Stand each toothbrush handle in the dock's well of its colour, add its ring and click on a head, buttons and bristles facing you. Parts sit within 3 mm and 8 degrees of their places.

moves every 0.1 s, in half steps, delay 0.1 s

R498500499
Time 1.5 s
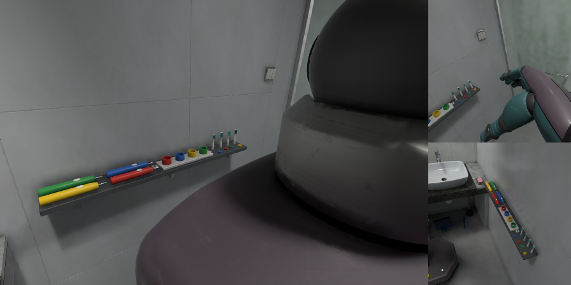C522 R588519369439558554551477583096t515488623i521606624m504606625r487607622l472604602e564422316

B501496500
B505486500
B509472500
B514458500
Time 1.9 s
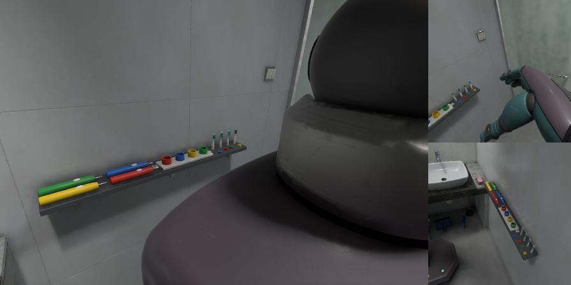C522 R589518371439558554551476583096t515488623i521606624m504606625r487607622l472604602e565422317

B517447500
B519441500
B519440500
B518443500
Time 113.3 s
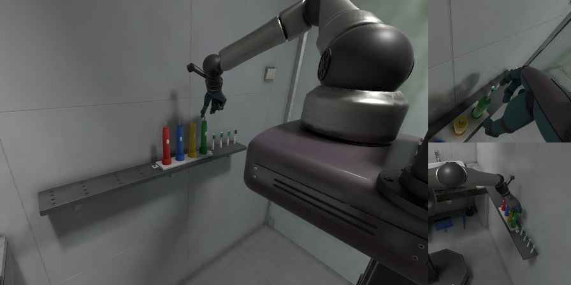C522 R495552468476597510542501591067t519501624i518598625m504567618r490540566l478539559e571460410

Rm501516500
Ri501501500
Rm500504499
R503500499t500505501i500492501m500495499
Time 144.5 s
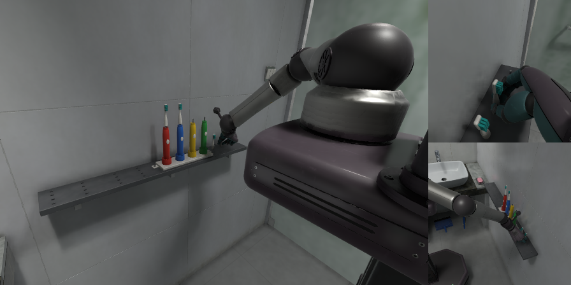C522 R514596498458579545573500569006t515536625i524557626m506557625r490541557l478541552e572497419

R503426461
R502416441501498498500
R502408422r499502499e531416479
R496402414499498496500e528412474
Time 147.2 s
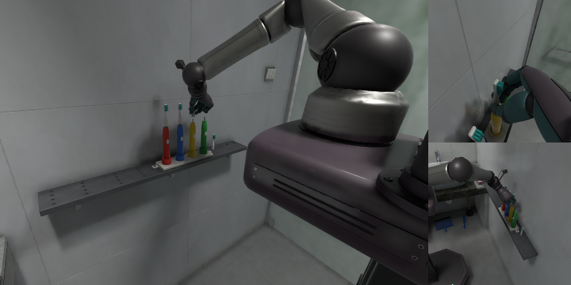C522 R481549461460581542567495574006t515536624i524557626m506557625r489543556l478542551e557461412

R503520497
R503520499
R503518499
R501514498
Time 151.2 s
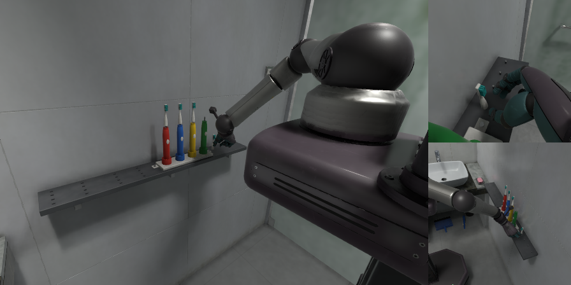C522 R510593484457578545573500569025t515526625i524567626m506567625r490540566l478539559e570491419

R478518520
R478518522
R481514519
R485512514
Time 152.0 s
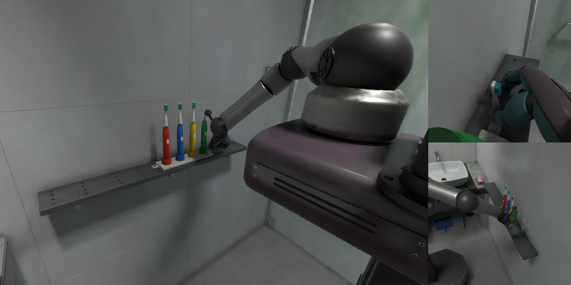C522 R505598490457579545573500569025t515526625i524567626m506567625r490540566l478539559e564496420

hold
Rt500506500i500493500m500495500
hold
Rt500506500i500493500m500495500
Rt500505500i500493500m500495500
Rt500505500i500493500m500495500
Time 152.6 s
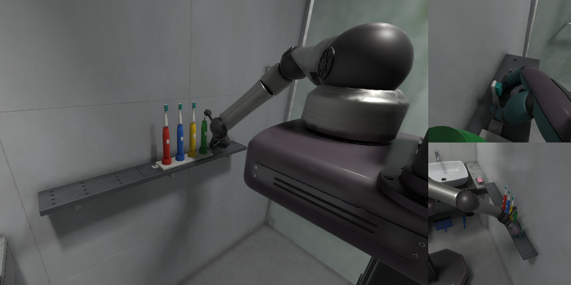C522 R504598490457579545573500569014t515532625i524560626m506562625r490540566l478539559e564496420

Rt500505500i500492499m500495500
Rt500500499i499498499m500495500
Rm500495500
Rt500508498i499494498m500499499
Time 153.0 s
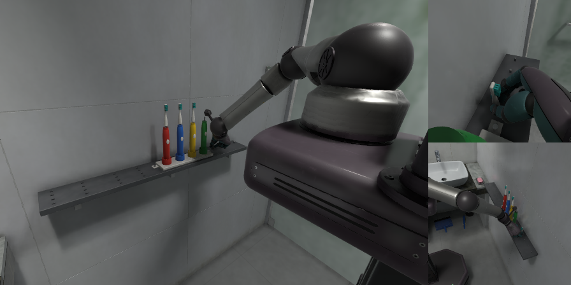C522 R505597490457578545573500569007t515533625i525555627m506557626r490540566l478539559e564496420

Rt501513497i499492498m500498498r500501498l501501498
Rt501511497r500500497
Rt501510498r500500497l501501497
Rt501509498r500500497
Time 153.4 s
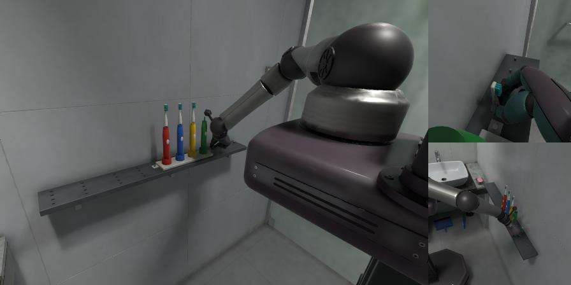C522 R504598490457579545573500569006t515535625i525555626m506557626r490541564l479540558e564496420

Rr500500497l500500498
hold
Rr500501497l500500498
R501496498
R501486498
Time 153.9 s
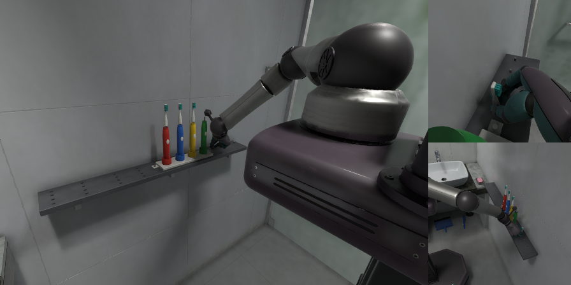C522 R504597490457579545573500569006t515535625i525555627m506557625r490541560l478540554e564496420

R501472498
R501454496
R498440493e512458496
R493422485e515444493
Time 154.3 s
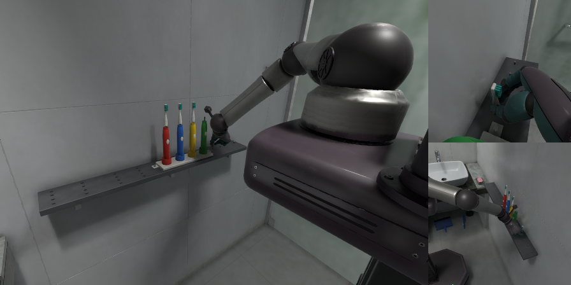C522 R504593490457578545573500569006t514534625i525554626m506557625r490541559l478540554e565493420

R488406479498500499500e512430489
R484392473e507418486
R482386468497500497500e507412481
R481384464t502510497m500496498r500501499l500501499e503416478
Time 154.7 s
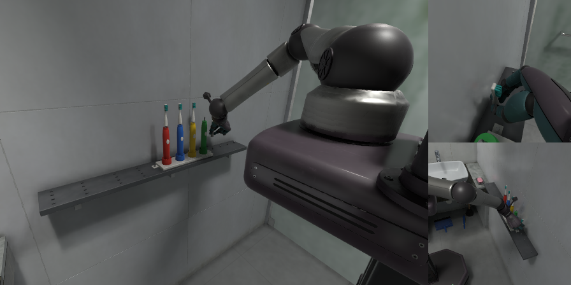C522 R502577486458579545573500569006t514534625i525554626m506557625r490541559l478540554e567482418

R479384463494502498500t503511497e503414473
R480388461494502498500t503512497i498493498r500501498l500501499e502418471
R477396458m499495498l500501499e498426470
R475418455497500497500i498492497r500501498l500500499
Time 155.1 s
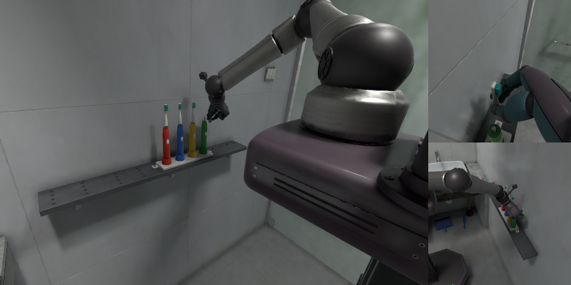C522 R499557480459581543573501568006t515535625i525555627m507557625r490542558l478541553e568467414

R473444455496500499500
R476470460496500499500t502512496m500496498l501500499
R480488466
R487496476
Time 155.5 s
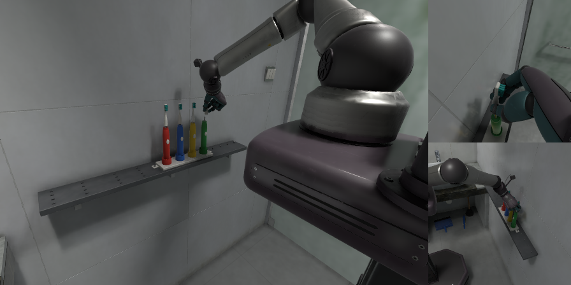C522 R494548473460582541573502568005t515535625i526554626m506556625r490543556l478541551e566458410

hold
hold
hold
hold
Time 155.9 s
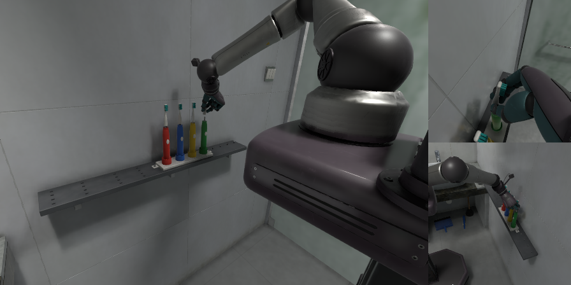C522 R493548471460582541574502568005t515535625i526554626m506556625r490543556l478542551e565457410

hold
hold
R503500499
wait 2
R501502498498502493500
R499504497496504488500
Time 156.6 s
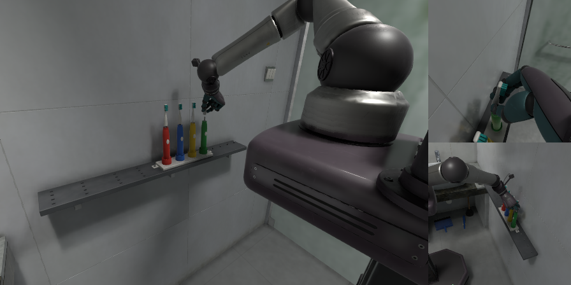C522 R493548471460582541573502568005t515535625i526554626m506556625r490543556l478542551e565458410

R497506497495504483500
R499510497495504483500
R499514497496504488500
R501520498
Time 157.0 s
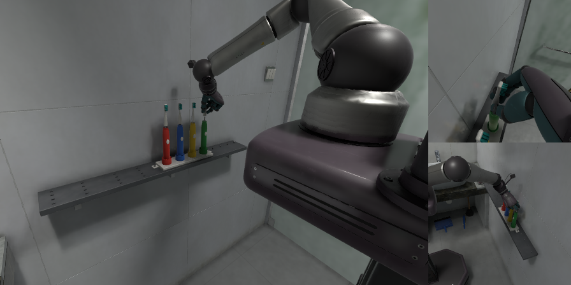C522 R493549471468586540575497566005t515535625i526554626m506556625r490543556l478542551e561458411

R501520498i497491497
R503518497
hold
hold
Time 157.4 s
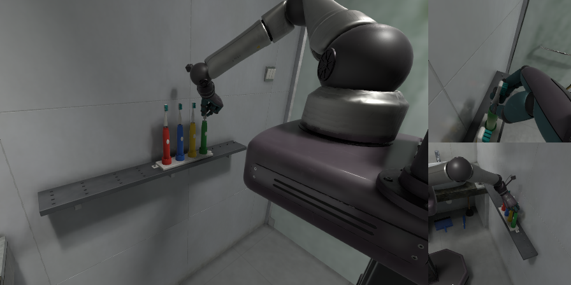C522 R493553471471587539576496565004t515536625i526554627m506556625r490543556l478542551e559460412

R501502498
hold
hold
Rt502508498i497493498m500497499
R501498498t501503499i499498499m500499499
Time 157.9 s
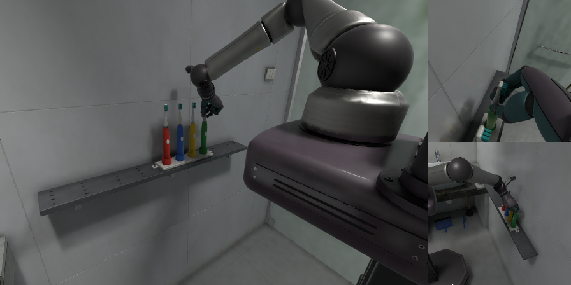C522 R493553471471587539576496565004t515536625i525554627m506556625r490543556l478542551e559460412

R501496498t500499500i500501500m500501500
Rt500497500i500503500m500504500
R503494499t500495500i500505500m500505500
R503494499t500489500i499515499m500512500r500499502l500499501
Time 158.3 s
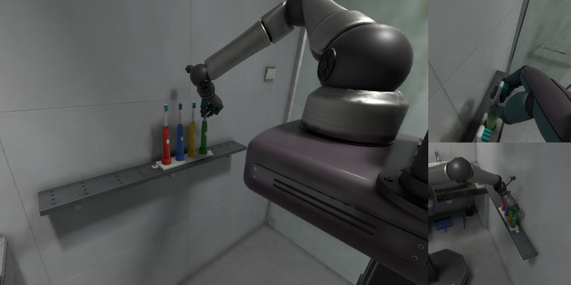C522 R493553471471587539576496565010t515533625i525557627m506558625r490543556l478542551e559460412

R503494497t500494500i499511499m500508501r500498506l500498505
R506494494i499506499m500504500r500499504l500499504
R515490482r500499503l500499503
R524484468i500499500r500500502l500500502e522484491
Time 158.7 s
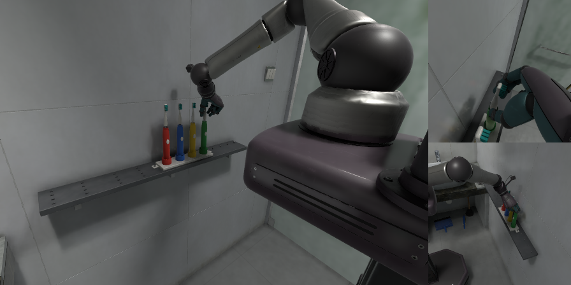C522 R494552470471587539576496565026t515526625i524568626m506567625r490541561l478540555e559460411

R530474462
R530460462r500500502l501500502
R526440469r500500502
R521426476r500500502l500500502
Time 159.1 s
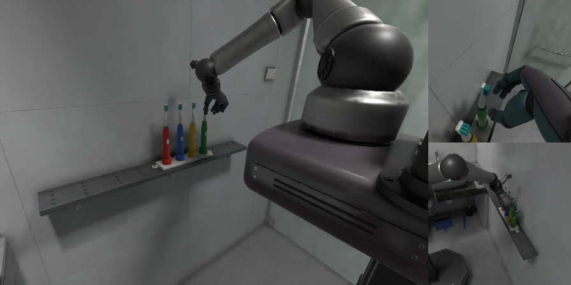C522 R498548465471587539576496565026t515526625i524567626m506567625r490541563l479540557e564455409

R517428483r500500502
R513444488l500500501
R507466492r500499501
hold
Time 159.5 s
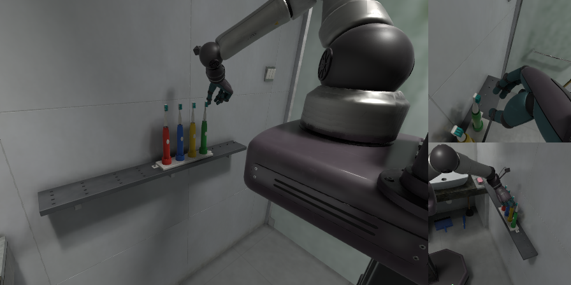C522 R501536462471587539576496565026t515526625i524567626m506567625r490541565l478540559e568446402

hold
hold
Rt500501500
Rt515507499i500510501m500506502r500500501
Rt539524491i502534498m500519504r499500517l501499507
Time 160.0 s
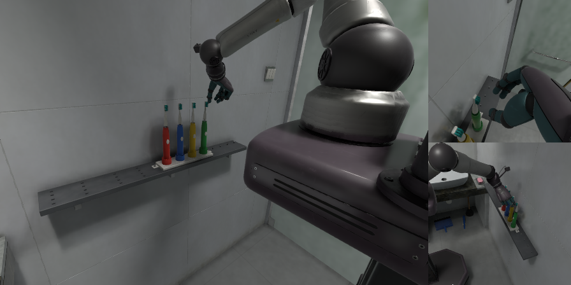C522 R501535462471587539576496565025t516527625i524568626m506567625r490540566l478540559e568445401

Rt549543476i502558485m500551500r496527549l497507530
Rt534555462i502560473m498574479r493579546l487542543
Rt501556458i500537478m498560474r493597513l479575522
Rt492534472r496573482l485573494
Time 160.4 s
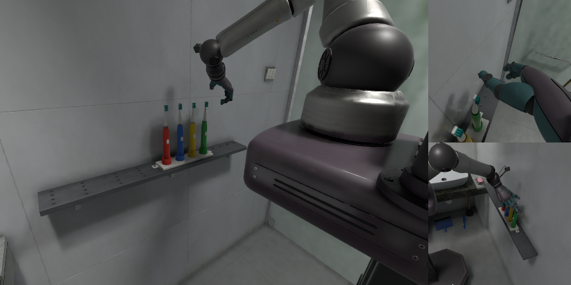C522 R501535462471587539576496565041t571577594i527633607m505634618r485592622l469562602e568445401

Rt489515489i500505495m499504496r500522488l495536486
Rt497500501i497492507m499490508r501503498l500511491
Rt496487509i491463524m499451521r501480512l501495503
Rt489473513i491431527m500410499r504431509l506461514
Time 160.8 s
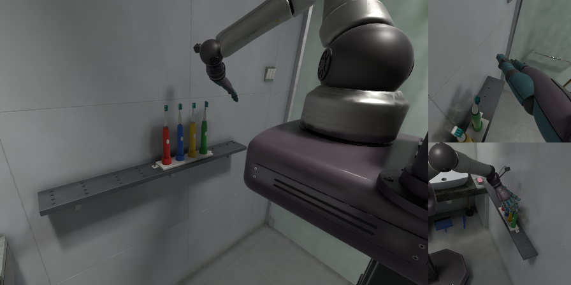C522 R501535462471587539576496565022t559600577i524635606m504641613r483636606l460619590e568445401

Rt478461508i496422513m502413465r506409474l515427496
Rt468456496i499449501m503450450r506432450l516433467
Rt477470495r503475456l504464461
Rt487484495i500496499l505492477
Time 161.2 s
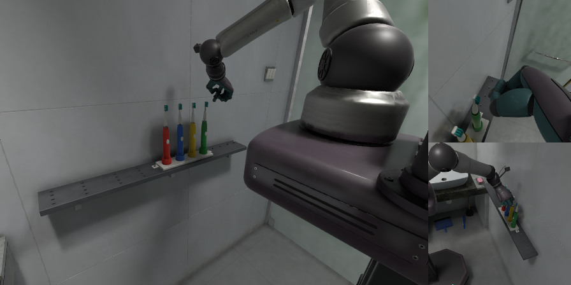C522 R501535462471587539576496565000t532555585i517551625m506545581r490541577l473540576e568445401

Rt492495496i500499500m500499497r500500494l503500494
R500498500501500498500t496498498l502500495
R499496502499494491500t498499499i500498499
R496494505498486482500t499499499
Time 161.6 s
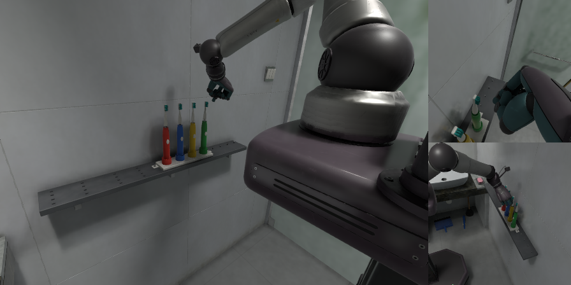C522 R501535462471588539575496565000t522545581i517549625m506543575r490540566l478539562e568445401

R490492509494480475500l500500499e485502505
R486490516494476468500e480504508
R480490521493474466500
R479488524493472466500
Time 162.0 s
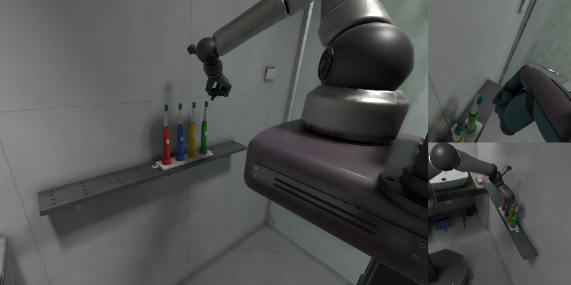C522 R500534464481592533566487574000t521544580i517548624m506543575r490540566l478539560e566445402

R476490527493472466500
R476494527495474466500
R475500523497478471500
R479502518497482478500
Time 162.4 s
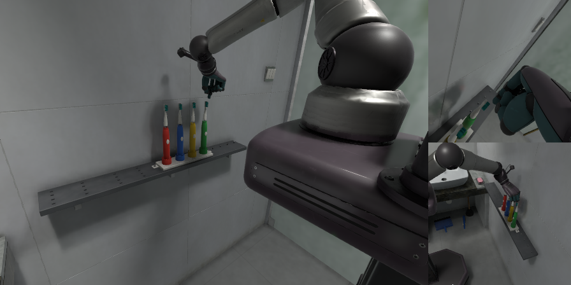C522 R496533469496596527549479584000t521544580i517548624m506543575r490540566l478539560e560446403

R488502511498490487500
hold
hold
hold
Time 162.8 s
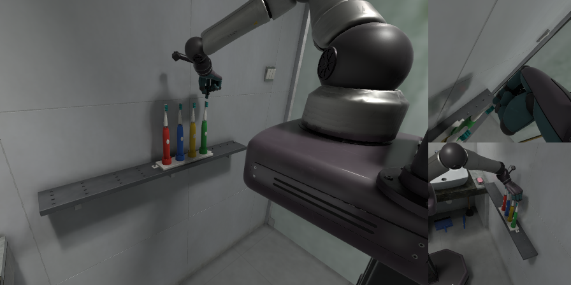C522 R494534471502597526542476587000t521544580i517548624m506543575r490540566l478539560e556448405

hold
R501506498
R499512497
R499518497
R499516497
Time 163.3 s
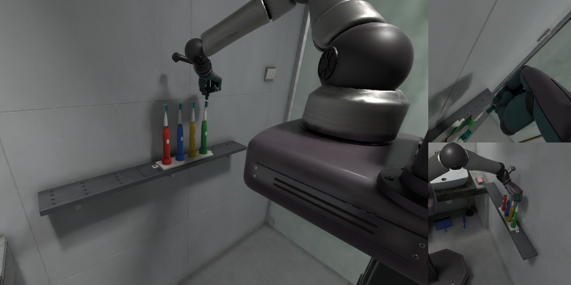C522 R494535471502597526542476587000t521544580i517548624m506543575r490540566l478539560e556448405

R499516497
R499516497i499503501
R501522498
R501524498
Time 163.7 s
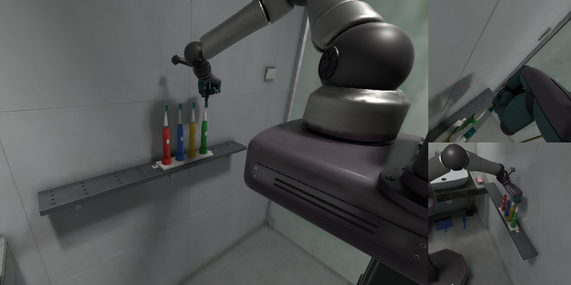C522 R493537471502596526542476587000t521544580i517550625m506543575r490540566l478539560e555450406

R503526499
R503526497
R503528497
Ri500499500
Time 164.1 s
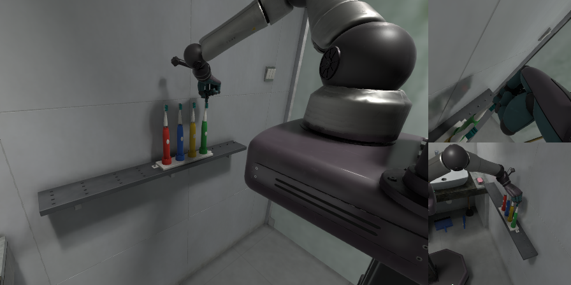C522 R493538471502596528542474587000t521544580i517552625m506543575r490540566l478539560e554450407

Ri500498499
Ri501495499
Ri501494498
Ri501494498
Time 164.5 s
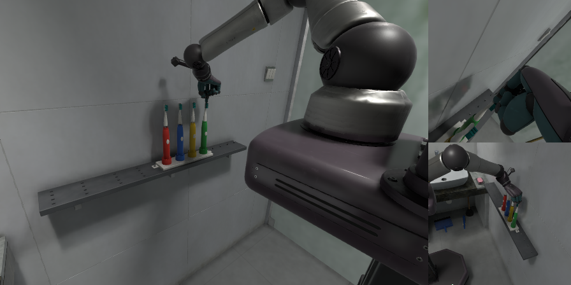C522 R493538471502596528542474587000t521544580i517551625m506543575r490540566l478539560e554450407

hold
Ri501496498
hold
R501520496
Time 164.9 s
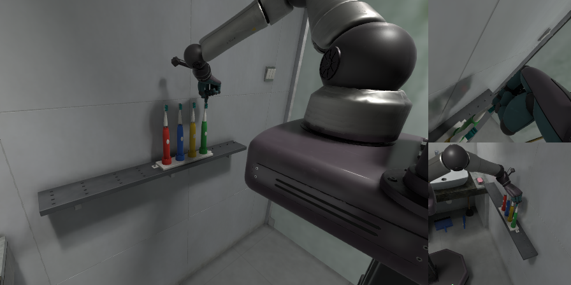C522 R493538471502596528542474587000t521544580i518546623m506543575r490540566l478539560e554450407

R501504496498500499500i500501500
R501486496i499501501e508494496
R498470495
R489462488502500501500i500497499
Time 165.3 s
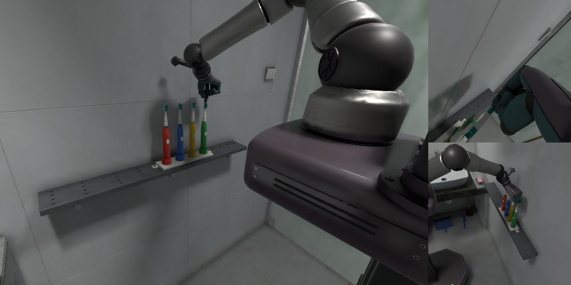C522 R493537471502596527542475587000t521544580i518546623m506543575r490540566l478539560e554450406

R476468472i500501501
R459482460500500500500i499503501
R445494451498500499500
R443502450496500499500i500502501
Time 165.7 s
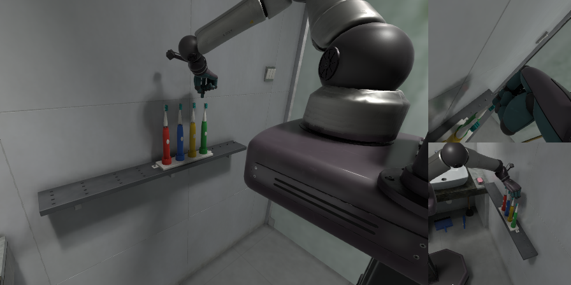C522 R488533466502596527542474587000t521544580i517546624m506543575r490540566l478539560e553448405

R458510462
R478516478
R493520489
R499520496
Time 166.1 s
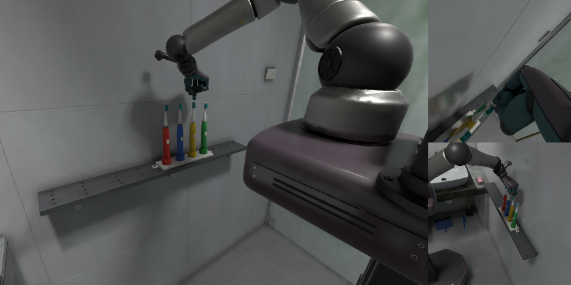C522 R481535461502597526542475587000t521544580i517548625m506543575r490540566l478539560e547449405

R503520499
R503520499
R503522499
R501526496e500520511
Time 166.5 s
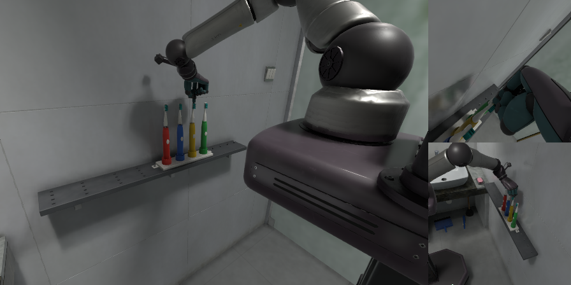C522 R481537461502596527542475587000t521544580i517549625m506543575r490540566l478539560e545450406

R501526498
R501526496i500499500
R503526499i500498499
hold
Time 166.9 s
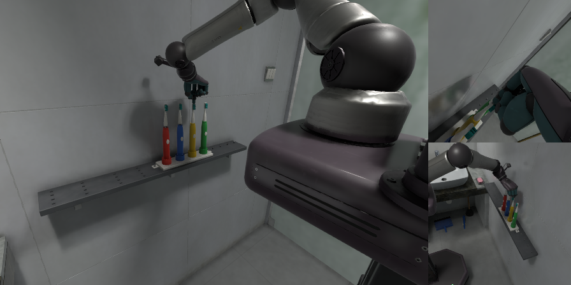C522 R481538461502596528542474587000t521544580i517549625m506543575r490540566l478539560e545452407

hold
Ri500497499
R503520497i500496499
R501504496i500498499
R499488496498500499500
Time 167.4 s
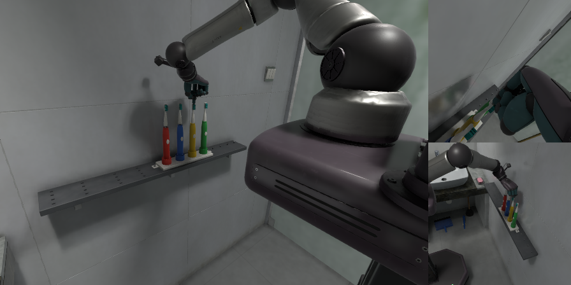C522 R481538461502596528542474587000t521544580i517548625m506543575r490540566l478539560e545452407

R498472495500500500500
R489462488i500499500
R476468472
R459482460i500501500
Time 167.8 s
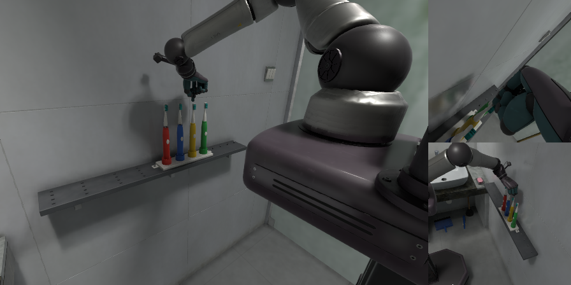C522 R480535460502596527542474587000t521544580i517546624m506543575r490540566l478539560e546450405

R443494450497498501500i500502501
R443500452i500502501
R458508462i500502501
R478514478
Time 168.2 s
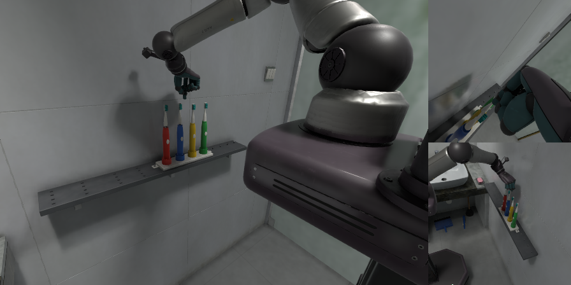C522 R471533453502596527542475587000t521544580i518547624m506543575r490540566l478539560e539449404

R493520489
R501522496
R504522499e498518512
R504520499
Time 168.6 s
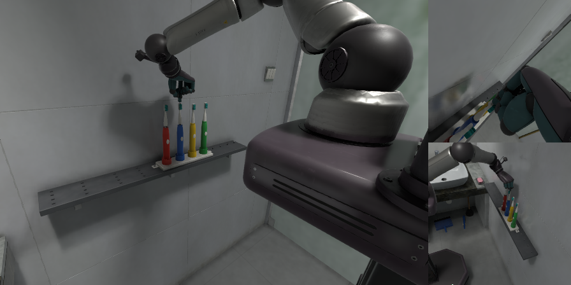C522 R468536450502596526542475587000t521544580i518547624m506543575r490540566l478539560e536451404

R505522498i499501500
R503526499
R503526499498500499500
R503526499i500501500
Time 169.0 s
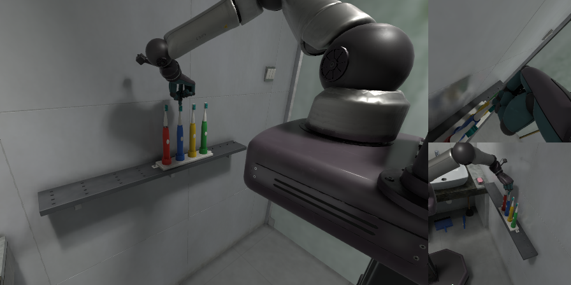C522 R468538450501596527542475587000t521544580i517547624m506543575r490540566l478539560e536453405

hold
hold
R501508498
R501490498498500499500
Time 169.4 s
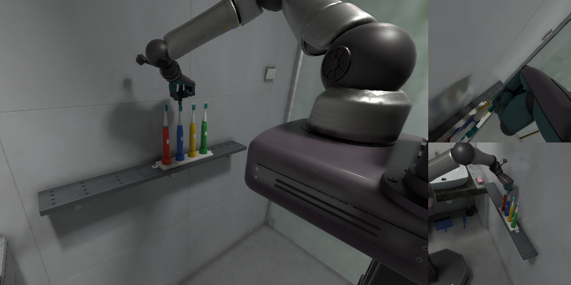C522 R469538450501596528542474587000t521544580i518546624m506543575r490540566l478539560e535454406

R499474496500500500500
R494462492
R483464477i500501500
R466476465
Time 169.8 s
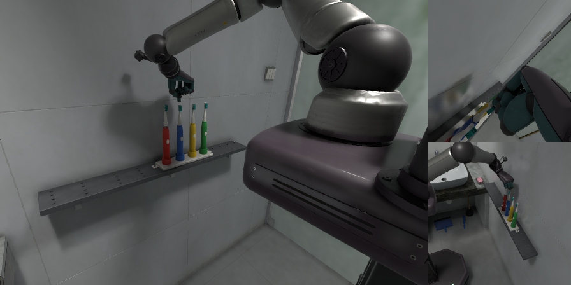C522 R468535450502596527542475587000t521544580i518545624m506543575r490540566l478539560e536452404

R448490454498500499500
R443498452i499503501
R456508461
R475514474i500502501
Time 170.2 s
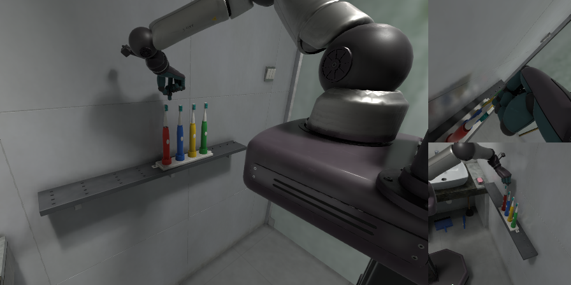C522 R459533442502596526542475587000t521543580i518545624m506543575r490540566l478539560e530452402

R491520488
R498520495i500502501e492520510
R501520498e497518509
R501520498
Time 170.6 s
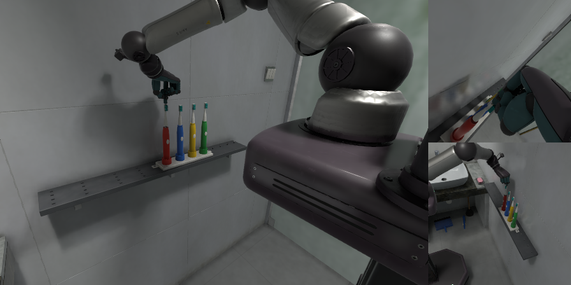C522 R456536440502596527542475587000t521544580i518547624m506543575r490540566l478539560e526454402

R503522497
R503524497i499501500
R503526499
R503526499
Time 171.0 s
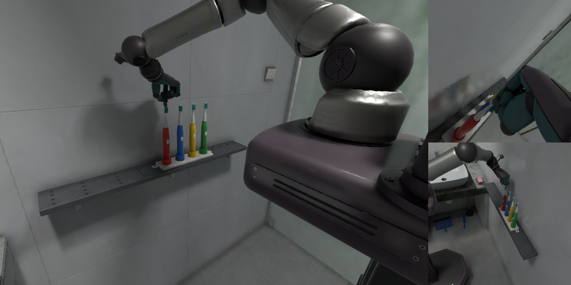C522 R456538440502596527542475587000t521544580i517547624m506543575r490540566l478539560e525456403

Ri500501500
hold
hold
R503508499
R503490499498500499500
